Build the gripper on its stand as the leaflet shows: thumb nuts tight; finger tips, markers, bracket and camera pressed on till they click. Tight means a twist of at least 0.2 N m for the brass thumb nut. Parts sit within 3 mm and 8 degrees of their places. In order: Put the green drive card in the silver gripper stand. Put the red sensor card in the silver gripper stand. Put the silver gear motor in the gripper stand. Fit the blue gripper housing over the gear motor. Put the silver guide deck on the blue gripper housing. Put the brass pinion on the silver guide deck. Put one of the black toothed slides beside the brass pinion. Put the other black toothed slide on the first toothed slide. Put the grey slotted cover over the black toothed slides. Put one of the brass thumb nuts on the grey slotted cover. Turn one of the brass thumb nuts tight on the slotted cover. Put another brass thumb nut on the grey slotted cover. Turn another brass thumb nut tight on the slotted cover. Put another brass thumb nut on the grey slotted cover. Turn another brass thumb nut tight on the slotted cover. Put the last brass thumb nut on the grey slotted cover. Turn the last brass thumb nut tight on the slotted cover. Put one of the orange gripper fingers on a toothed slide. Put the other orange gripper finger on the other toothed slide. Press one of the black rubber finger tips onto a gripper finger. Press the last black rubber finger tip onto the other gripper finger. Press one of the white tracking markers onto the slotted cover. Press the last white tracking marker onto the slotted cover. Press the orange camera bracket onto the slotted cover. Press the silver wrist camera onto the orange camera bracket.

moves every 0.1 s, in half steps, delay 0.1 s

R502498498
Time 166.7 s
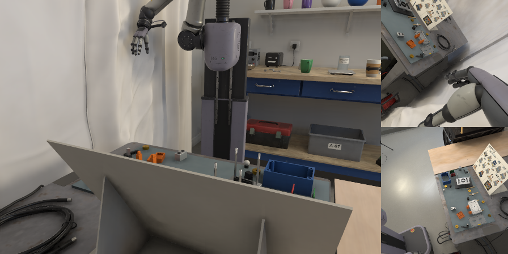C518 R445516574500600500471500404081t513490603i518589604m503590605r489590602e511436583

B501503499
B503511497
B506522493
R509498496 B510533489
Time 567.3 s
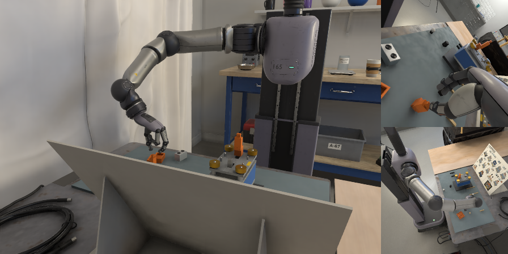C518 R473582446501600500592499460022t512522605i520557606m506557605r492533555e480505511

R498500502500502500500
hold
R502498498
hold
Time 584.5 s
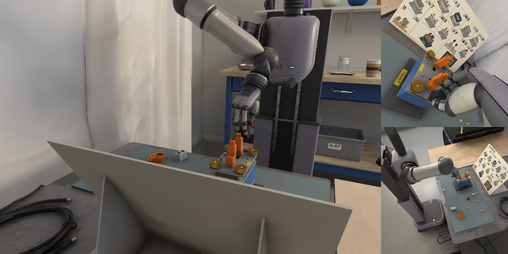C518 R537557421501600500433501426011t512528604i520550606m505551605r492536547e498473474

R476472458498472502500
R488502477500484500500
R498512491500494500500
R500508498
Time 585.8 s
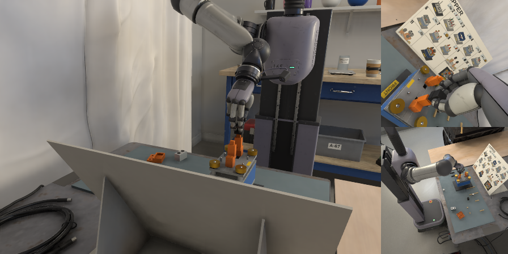C518 R531553412495600501447499415011t512528604i520550606m505552605r492536547e497472476

hold
hold
hold
hold
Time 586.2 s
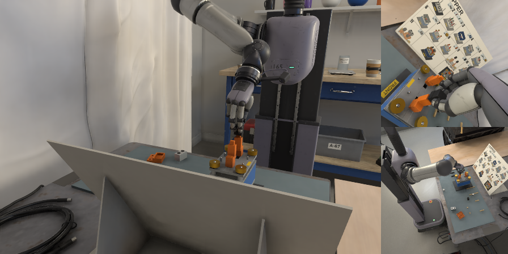C518 R531554412495600501447498415011t512528604i520550606m505552605r492536547e497472476

R502508500t502522491i498487495m500490495r500501500
R502516500t503523491
R504522501
R502524500
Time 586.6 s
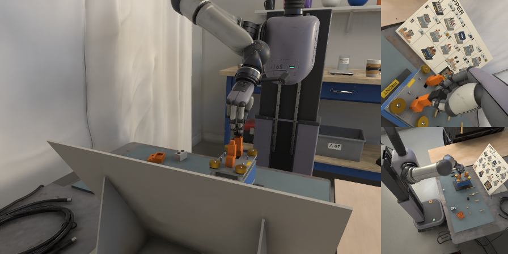C518 R531554412495600501447498415010t512528604i520550605m506551605r492536546e497473476

R502524502
R502518502
R502504502
R502496502
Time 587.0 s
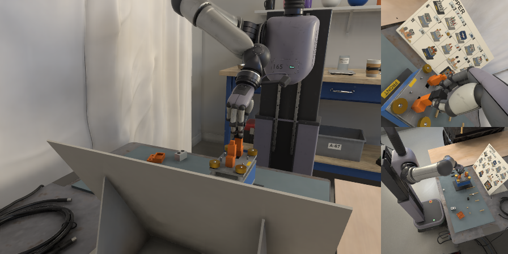C518 R531556412495600501447498415010t512528604i520550605m506552604r492536546e497473475

R502492500
R502490500
R502490500
hold
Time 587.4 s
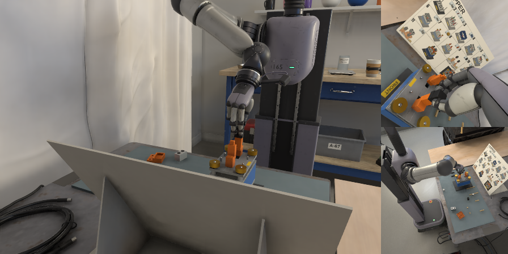C518 R532555412495600501447499415011t512528605i520550605m506552605r492536546e497473475

hold
hold
R502502500
R502506500500500502500
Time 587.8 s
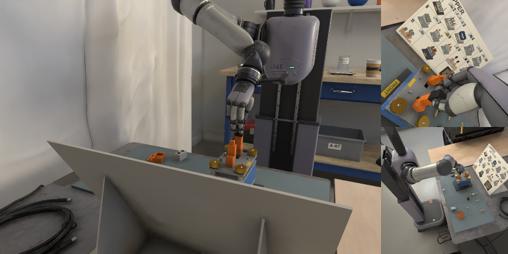C518 R532554412495600501447499415011t512528605i520550605m506552605r492536546e497472475

R505506505497502505500t505523491
R507504507494504509500
R507500507494504507500
hold
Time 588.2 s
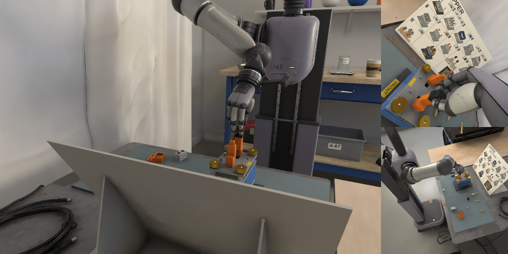C518 R532555413493600500446496416011t513528605i520550605m506552605r492536546e498473474

hold
hold
Rt503518494i498490497m499492497
Rt501506498i499497499m499497499
Rt500499500i500501500m500501500
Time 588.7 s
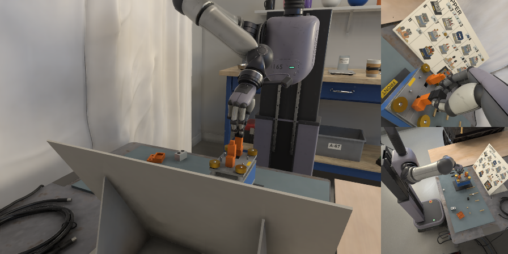C518 R532555413491600498446494416011t512528605i520550606m506552605r492536546e498472474

Rt500498500i500502500m500502500
Rt500497500i500503500m501503500
Rt500496500i500504500m500504500
Rt501494500i500507500m500506500r500499504
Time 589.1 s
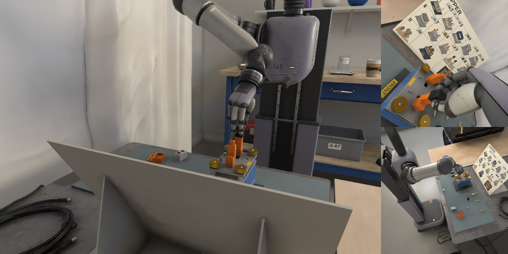C518 R532555413491600498446494416017t512525605i520553606m507555605r492536546e498472474

Ri500505500m499505500r500497505
Rm499501500r500498506
Rt500499500r500499505
R502496500r500500504
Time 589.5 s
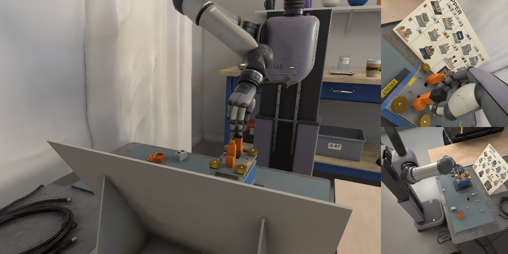C518 R532555413491600499446494416027t513520605i520558606m506560605r492534552e498472474

R502486500
R502476500e496494511
R502470500
R502472500
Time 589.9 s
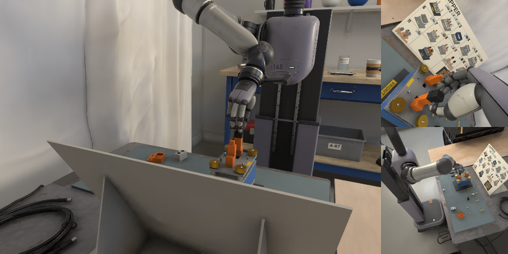C518 R532553413491600499446494416026t513520605i520559606m506558605r492534555e498472474

R502480500
hold
R502496500
hold
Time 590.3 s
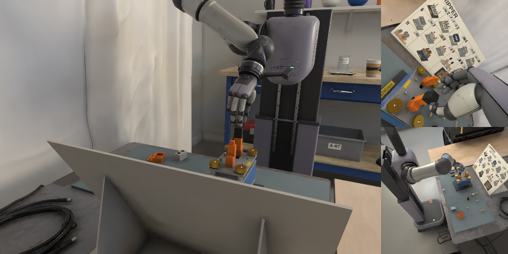C518 R532550413491600498446494416026t513520605i520559606m506558605r492534555e498470476

hold
R500488502t500499500i499501500m500501500
R493482503
R476498509500500498500
R454526515
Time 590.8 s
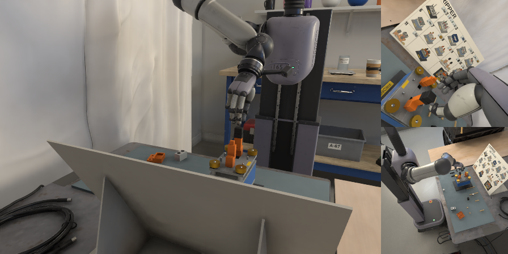C518 R531548414491600498446494416028t513519605i520559606m506559605r492534555e497469477

R434556523501498496500
R421576527501498496500
R417584528501498496500
R416586530501498496500e457560548
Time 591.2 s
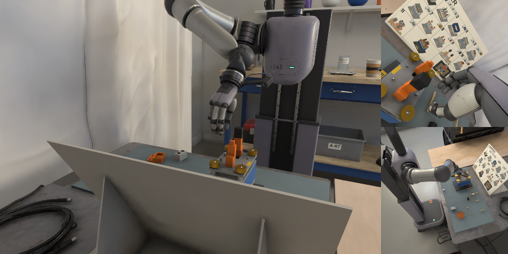C518 R519558417494600499446496416028t513519605i520559606m506559605r492534555e491474484

R416586530501496496500
R414586529501498496500
R414586529501498496500
R417584528501498496500
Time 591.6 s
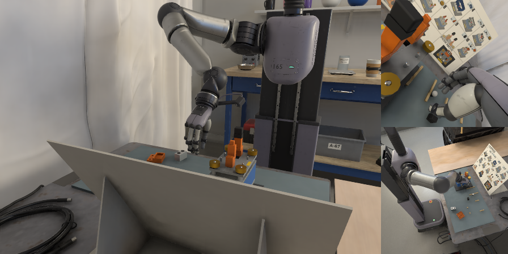C518 R504573422497600499447498415028t513519605i520559606m506559605r492534555e485484492

R421580527501498496500
R430572524501498496500e489542526
R445554519e492534521
R463536513
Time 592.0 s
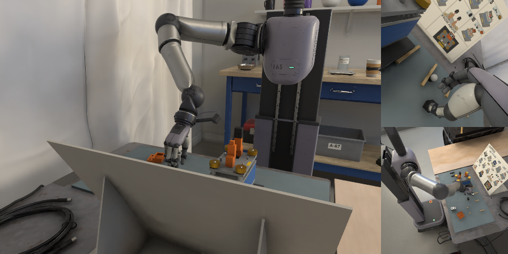C518 R491587427499600500449500414028t513519605i520559606m506559605r492534555e482491498

R480518508
hold
R500502500500500500500
hold
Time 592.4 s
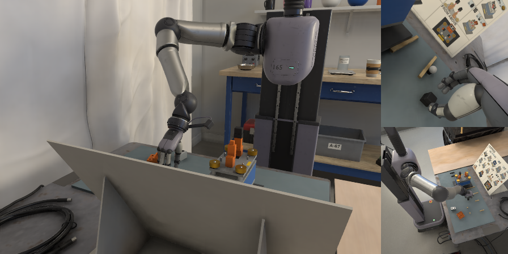C518 R487591428499600500449500414028t513519605i520559606m506559605r492534555e481495500

hold
R502512498
R502524498
R502534498500498498500
R502532498
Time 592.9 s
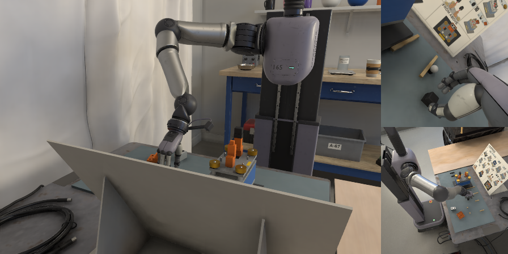C518 R487593428500600500449500414028t513519605i520559606m506559605r492534555e481496498

R502522500
hold
hold
Rt500505500i500495500m500496500
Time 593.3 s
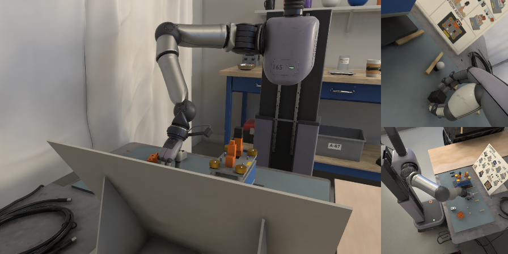C518 R487598428501600500449500414028t513519605i520559606m506559605r492534555e481498497

Rt500506500i500494500m500495500
Rt500506500i500494500m500495500
Rt500505500i500493500m500495500
Rt500505500i500494500m500495500
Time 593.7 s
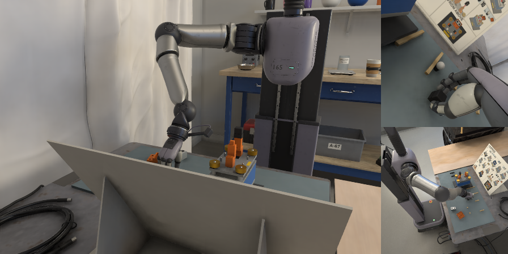C518 R487598428501600500450500414019t513524605i520554606m506555605r492534555e481498497

Rt500505500i500493500m500495500
R502498500t500500499i500498499
Rt501508498i499495498m499497499
Rt501515495i499493497m499495497r500500498
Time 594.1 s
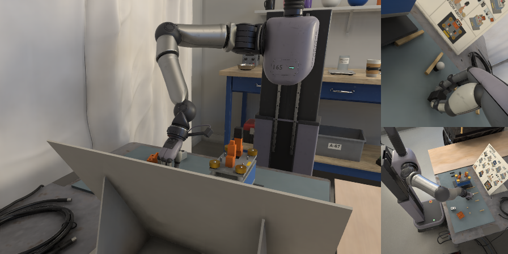C518 R487597428501600500449500414013t513525605i520550607m506551606r492534555e481498497

Rt502520493i499491497m499493496
Rr500500498
Ri498490497r500500498
Rm500492496r500500498
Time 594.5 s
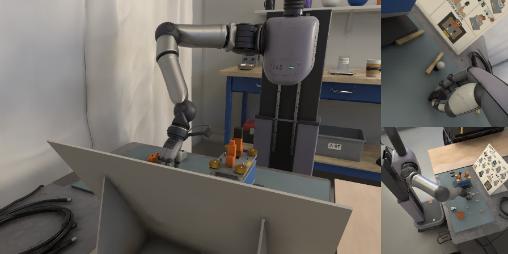C518 R487598428501600500449500414011t512527604i521550606m505551605r492534553e481498497

Rt502517494i498489496r500500498
hold
Rm499492497r500500498
R502496500
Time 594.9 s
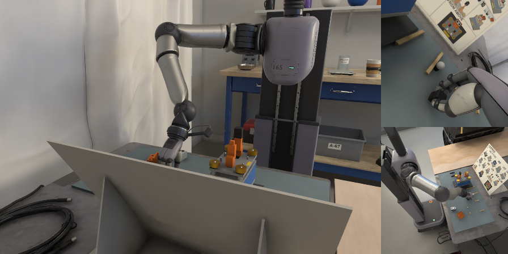C518 R487598428501600500449500414011t512527604i521549606m506551605r492534551e481498497

R504482499
R507464495r500501498
R522442484
R541426472e506460493
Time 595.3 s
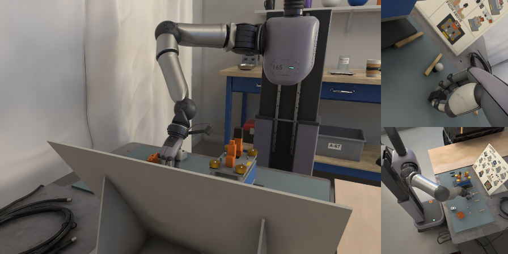C518 R487595428501600500450500414011t512527604i521549606m505551605r492534549e481497497

R558414457
R567410450t503518494i497490496r500501499
R572408449
R574406450
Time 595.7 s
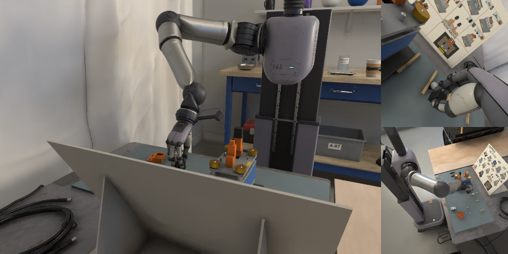C518 R496581421501600500449500414011t512527604i521549606m505551605r492535548e483489494

R574406450e531444459
R572404447500498500500e532446464
R572404447
R572406447
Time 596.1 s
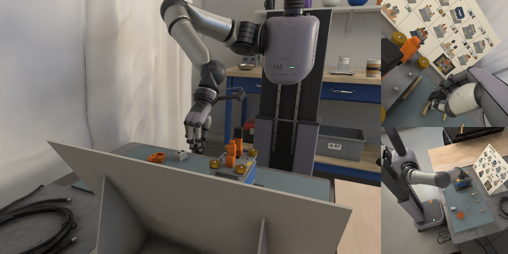C518 R508565412501600500450500414011t512527604i520549606m505550605r492536547e488478487

R574408450
R571418453
R557450461
R540488474
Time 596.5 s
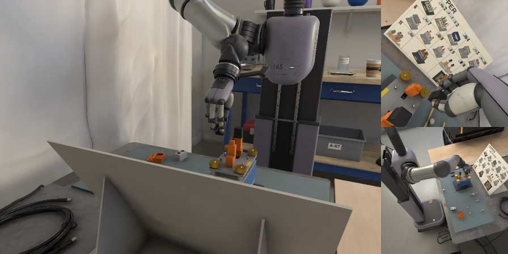C518 R520549403501600500450500413011t512527604i520549606m505550605r492536547e496469480

R522518484
R509530494
R504522499
R502512500
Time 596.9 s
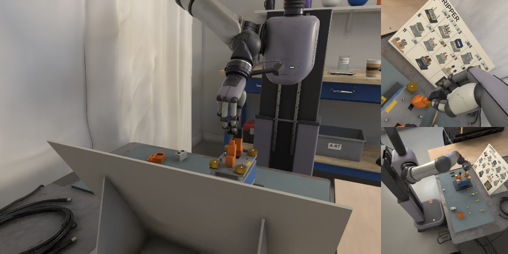C518 R525549399501600500450501413011t512527604i520549606m505550605r492536547e499469475

hold
hold
hold
R504504501498498508500
R506508501497496514500
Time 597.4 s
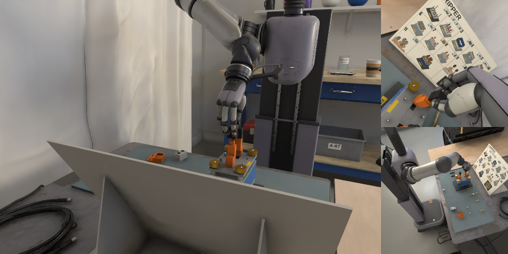C518 R525551399501600500450500413011t513527605i520550606m505550605r492536547e499470474

R506512501497496514500
R504514501
hold
hold
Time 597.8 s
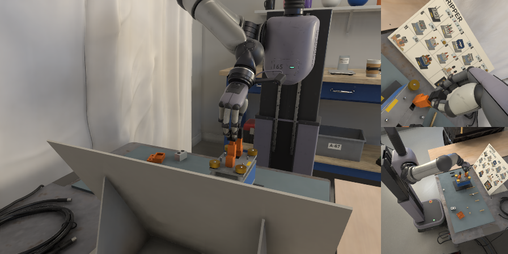C518 R525553399494600499452496412011t513527605i520550606m505550605r492536547e501470472

hold
hold
hold
R502502500
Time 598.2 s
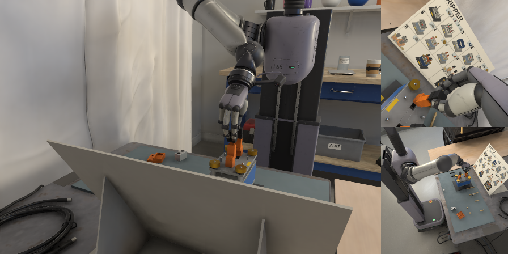C518 R525554399494600499452496412011t513527605i520550606m505550605r492536547e501470472

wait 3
R502508498t502522491i498487495m500491495
R502516498t502523491m500490495
R502522500
R500526500m500491496e496520491
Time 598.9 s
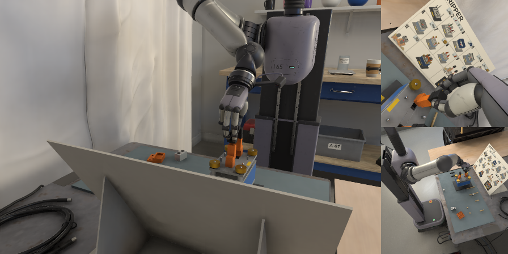C518 R526554399494600498452496412010t512527604i520549606m505550605r492536547e501471472

R500524500
R500518500
R500504500
R500496500
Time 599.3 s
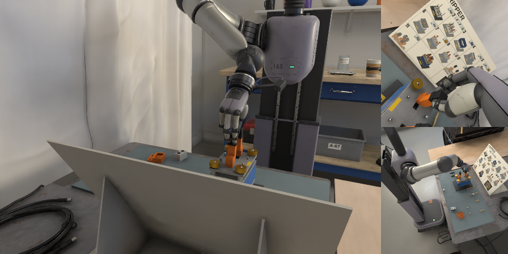C518 R526556399494600498452495412010t512527604i520549606m506550605r492536547e500472471

R500492498
R500490498
Rt504523491
hold
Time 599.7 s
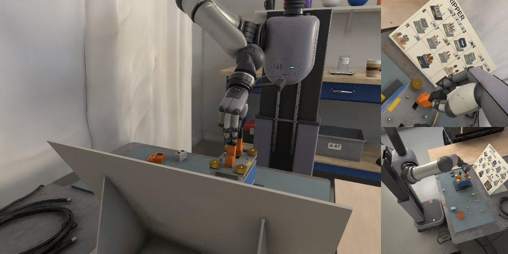C518 R526555399494600499452496412011t512527604i520549606m506551605r492536547e501471471

hold
hold
hold
hold
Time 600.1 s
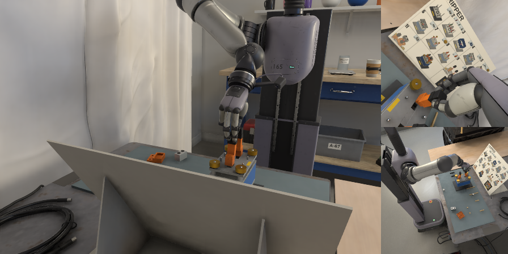C518 R526555399494600499452496412011t512527604i520549606m506551605r492536547e501471472

hold
R502496502
hold
Rt505524491
R502498500
hold
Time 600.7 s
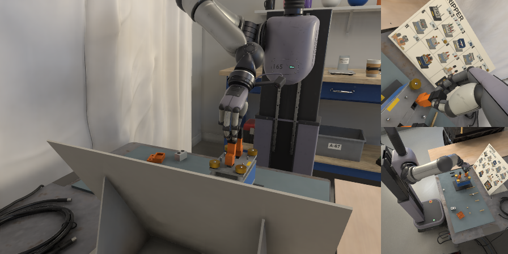C518 R525554400494600499452496412011t512527605i520549606m506551605r492536547e500471472

hold
hold
R502502500
R502506500
R500506498504504503500
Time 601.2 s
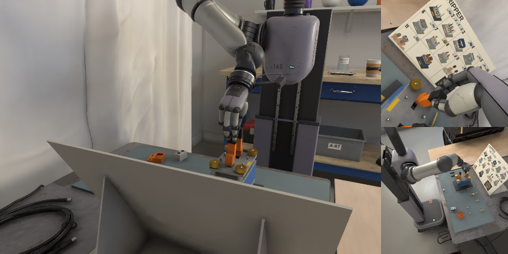C518 R526555399494600499452496412011t513527605i520549606m506551605r492536547e500471472

R501502496505506505500
R501500496
hold
hold
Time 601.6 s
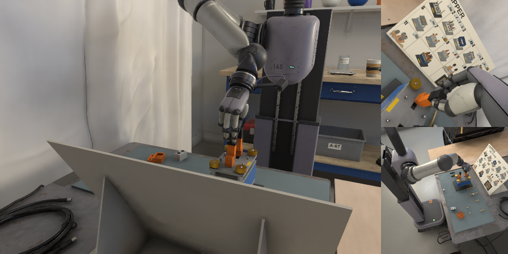C518 R525555399492600501450497413011t513527605i520549606m506551605r492536547e502471470

hold
hold
R500500498
hold
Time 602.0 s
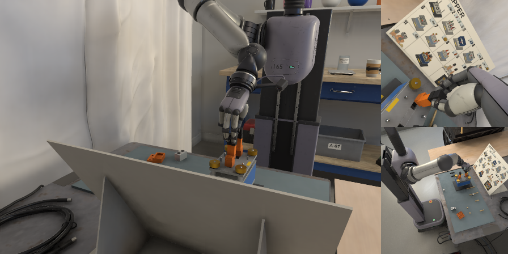C518 R525555399492600501450497414011t513527605i520549606m506551605r492536547e502471470

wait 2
Rt502512496i499493498m499495498
Rt500499500i500499500m500499500
Rt500498500i500502500m500501500
Rt500498500i500503500m500503500
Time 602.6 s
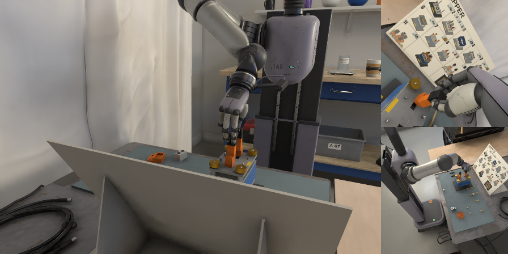C518 R525555399492600501450497414013t513525605i520550606m506551606r492536547e502471470

Rt500497500i500504500m500504500
Rt500494500i500508500m500507500r500499502
Rt500495500m500505500r500499504
Rt500497500m499503500r500499504
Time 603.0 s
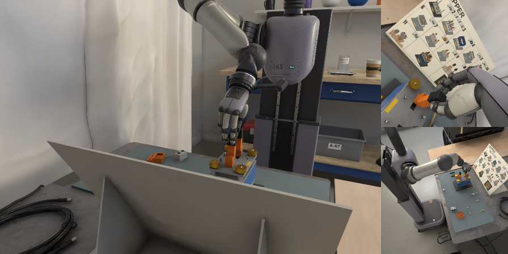C518 R525555399492600501450497414023t512521605i520556606m506557606r492536548e502471470

Rr500499505
Rt500501500r500499504
R502492500r500499504
R502480500
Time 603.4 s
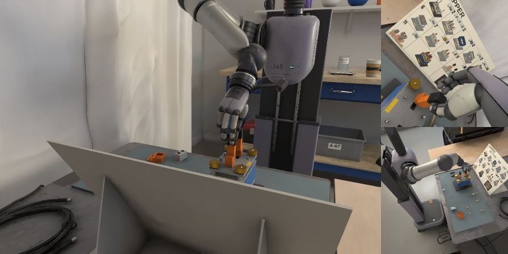C518 R525555399492600501450497414027t512520605i520559606m505558606r492534554e502471470

R502472500
R502468500
R502474500
hold
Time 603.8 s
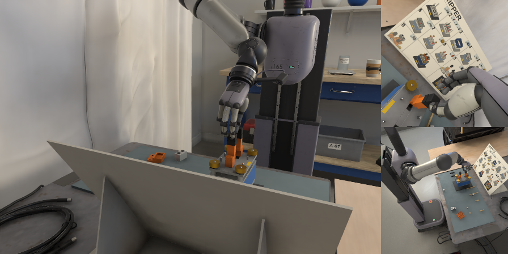C518 R525551399492600501450497414026t512520605i520559606m505558606r492534555e502469471

hold
hold
hold
R502484502500502500500t500499500m500501500
R498472502500506500500
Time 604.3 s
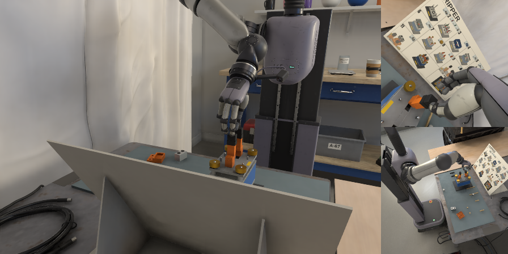C518 R525550399492600501450497414026t512520605i520559606m505558606r492534555e502468472

R487472505499518496500
R473486511496532491500
R454522517493556482500
R436560524493576476500
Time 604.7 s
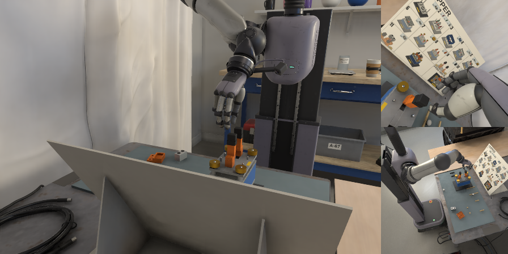C518 R522546400496600500439498421027t512519605i520559606m505559606r492534555e502467474

R425586528491588474500e471558494
R421596529489594473500e468566496
R420598531484594476500e470568498
R422598533480594480500e473566501
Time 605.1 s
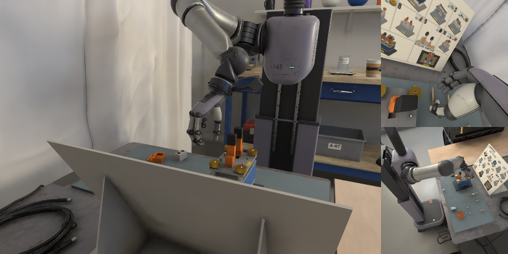C518 R509561404511599493408507463028t512519605i520559606m505559606r492534555e497475474

R424598533477594483500e475568503
R428596534475594485500
R432592531474588487500
R439582528476578489500
